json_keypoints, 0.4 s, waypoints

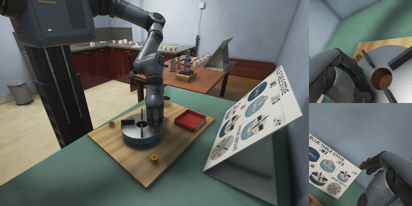R 598 69 558, 0 0 -100, 100 0 0, 96, tips 17 -13 122, 29 106 124, 6 107 125, -18 107 121. L 535 16 82, 0 1 -100, -62 79 1, 22, tips 17 -27 124, 25 -66 125, 6 -66 125, -13 -40 67. Camera 823 -386 424, -50 73 -47, 83 56 -1
{"right": {"points": [598.4, 69.3, 677.5, 540.3, 69.3, 557.5, 656.3, 69.3, 557.5], "thumb": [16.8, -12.7, 121.9], "index": [29.1, 105.9, 123.5], "middle": [5.6, 107.0, 124.6], "ring": [-18.0, 106.8, 121.1]}, "left": {"points": [534.4, 15.1, 202.4, 521.6, 32.8, 82.6, 547.7, -0.3, 82.3], "thumb": [16.9, -27.4, 123.6], "index": [25.2, -65.9, 124.9], "middle": [5.6, -66.1, 124.8], "ring": [-13.1, -40.2, 66.6]}}

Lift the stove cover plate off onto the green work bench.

{"left": {"points": [534.3, 15.1, 202.7, 525.5, 27.8, 82.8, 543.8, 4.7, 82.6], "thumb": [16.9, -33.4, 123.6], "index": [24.1, -58.2, 125.0], "middle": [5.6, -58.9, 124.9], "ring": [-13.1, -40.2, 67.4]}}
